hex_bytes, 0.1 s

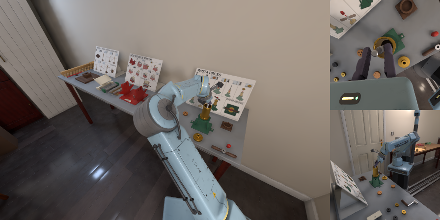R 260 426 562, 52 79 33, 54 0 -84, 28. Base. Camera 641, 0 65 76, 100 0 0

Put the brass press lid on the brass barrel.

7FE81D7FE8008008009BE800800800
